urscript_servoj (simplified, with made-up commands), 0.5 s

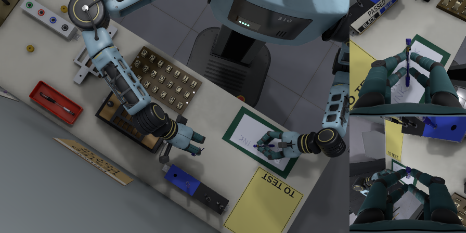R joints 92 51 -100 106 116 -45 133, 483 -58 191, 9 67 -74, 0 -74 -67, 3, tips 18 -8 131, 19 11 131, -19 6 130, -19 -4 130. L joints -9 20 4 123 59 -89 36, 404 163 74, 25 -64 -73, -93 -36 0, 3, tips 19 10 130, 19 -9 130, -19 -9 131, -19 10 130. Torso joints 711. Base. Camera 525 -109 1186, -11 -4 -99, -32 95 -1
right: servoj([1.6084, 0.8975, -1.7523, 1.8445, 2.0164, -0.7921, 2.3264])
right: rq_move(247)
right: set_thumb([0.018, -0.008, 0.131])
right: set_index([0.019, 0.011, 0.131])
right: set_middle([-0.019, 0.006, 0.130])
right: set_ring([-0.019, -0.004, 0.130])
left: servoj([-0.1555, 0.3483, 0.0762, 2.1401, 1.0264, -1.5508, 0.6363])
left: rq_move(248)
left: set_thumb([0.019, 0.010, 0.130])
left: set_index([0.019, -0.009, 0.130])
left: set_middle([-0.019, -0.009, 0.131])
left: set_ring([-0.019, 0.010, 0.130])
set_torso([0.711])
set_base([0.000, 0.000, 0.0000])

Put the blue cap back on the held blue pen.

right: servoj([1.6072, 0.8970, -1.7525, 1.8434, 2.0166, -0.7914, 2.3252])
right: rq_move(255)
right: set_thumb([0.019, 0.014, 0.119])
right: set_index([0.021, -0.027, 0.103])
right: set_middle([-0.019, -0.026, 0.107])
right: set_ring([-0.019, 0.028, 0.106])
left: servoj([-0.0968, 0.3916, 0.0148, 2.1725, 1.0578, -1.5668, 0.4290])
left: rq_move(255)
left: set_thumb([0.019, -0.012, 0.118])
left: set_index([0.019, 0.024, 0.107])
left: set_middle([-0.019, 0.025, 0.107])
left: set_ring([-0.019, -0.025, 0.104])
set_base([0.000, 0.000, 0.0001])
